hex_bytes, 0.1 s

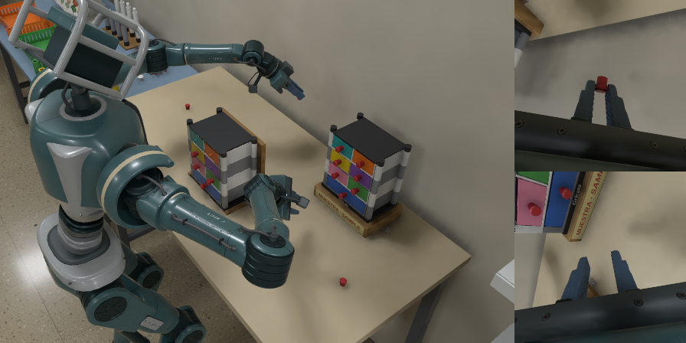R 119 987 990, 48 73 50, -6 59 -80, 31. L 150 884 1385, 72 70 7, -9 -1 100, 16. Base. Camera 1088, 1 66 75, 100 -2 0

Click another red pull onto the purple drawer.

800800800800800800B6C7E38017E0800800800FF6800800800
